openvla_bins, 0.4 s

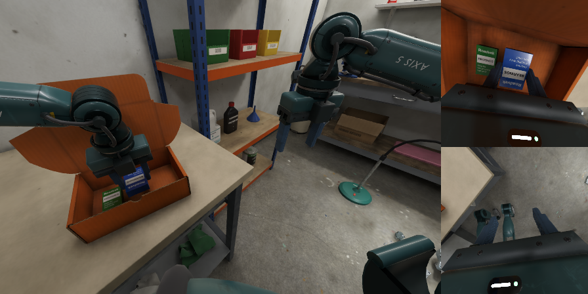R 182 -9 375, 1 80 60, 97 -15 19, 74. L -222 84 403, -9 70 71, 85 -32 43, 50. Base. Camera 1213, 0 -80 -60

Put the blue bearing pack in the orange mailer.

128 128 128 128 128 128 171 128 146 141 128 128 128 106 128 128 128
